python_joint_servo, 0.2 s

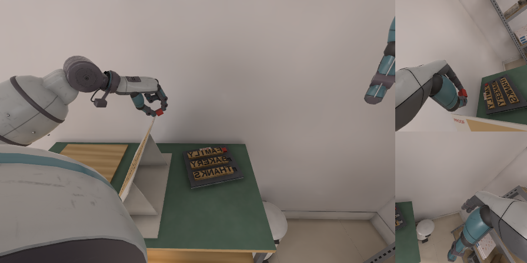R joints 118 20 -63 111 69 -113 81, 597 76 1375, 0 0 -100, 100 0 0, 119, tips 21 -14 152, 30 130 154, 6 130 155. L joints -39 52 76 130 84 -53 -12, 427 593 1160, 38 7 -92, -91 22 -35, 8, tips 21 -38 153, 23 -77 155, 9 -56 79. Torso joints 510. Base. Camera 153 65 1494, 53 60 -60, 75 -66 0
right.servo_j([2.057, 0.348, -1.107, 1.941, 1.212, -1.979, 1.408])
right.gripper.move(0.119)
right.move_thumb(0.021, -0.014, 0.152)
right.move_index(0.030, 0.130, 0.154)
right.move_middle(0.006, 0.130, 0.155)
left.servo_j([-0.689, 0.913, 1.329, 2.270, 1.474, -0.920, -0.209])
left.gripper.move(0.008)
left.move_thumb(0.021, -0.038, 0.153)
left.move_index(0.023, -0.077, 0.155)
left.move_middle(0.009, -0.056, 0.079)
torso.move(0.510)
base.move(0.000, 0.000, 0.000)

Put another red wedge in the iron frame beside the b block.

right.servo_j([2.055, 0.349, -1.107, 1.940, 1.211, -1.977, 1.407])
left.servo_j([-0.650, 0.983, 1.144, 2.341, 1.022, -0.869, 0.248])
left.gripper.move(0.000)
left.move_thumb(0.023, -0.047, 0.151)
left.move_index(0.025, -0.069, 0.152)
left.move_middle(0.009, -0.055, 0.079)
